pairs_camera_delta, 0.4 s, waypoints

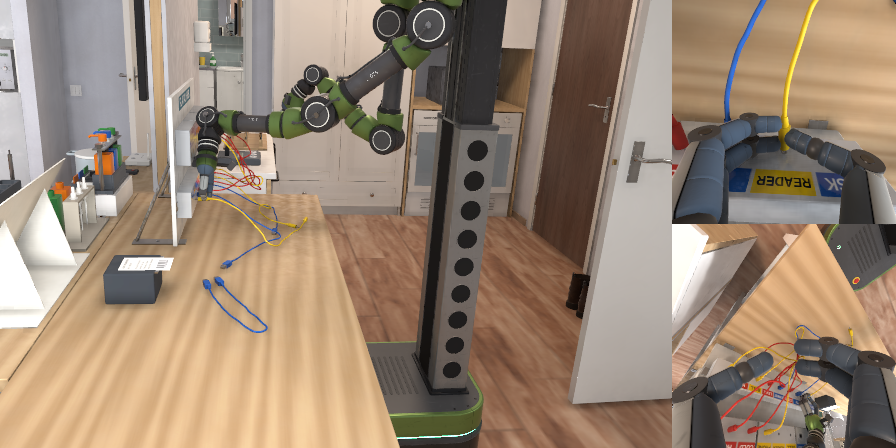R -180 -324 2219, -23 97 2, 84 21 -51, 20, tips 0 -19 130, 12 18 131, -12 18 131. L -392 -69 1824, -13 94 31, 9 32 -94, 2, tips 0 9 126, 12 -10 131, -12 -9 131. Base. Camera 1429, 5 -95 -31

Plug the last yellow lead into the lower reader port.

R: position x=+0 y=+0 z=+0 thumb thumb_x=+0 thumb_y=+0 thumb_z=+0 index index_x=+0 index_y=+0 index_z=+0 middle middle_x=+0 middle_y=+0 middle_z=+0 | L: position x=-17 y=-1 z=-3 rotation rx=-0.5 ry=-0.5 rz=+1.7 grip=-2 thumb thumb_x=+0 thumb_y=-19 thumb_z=-14 index index_x=+0 index_y=+20 index_z=-14 middle middle_x=+0 middle_y=+19 middle_z=-14 | base forward=+0 left=+0 turn_left=+0.0
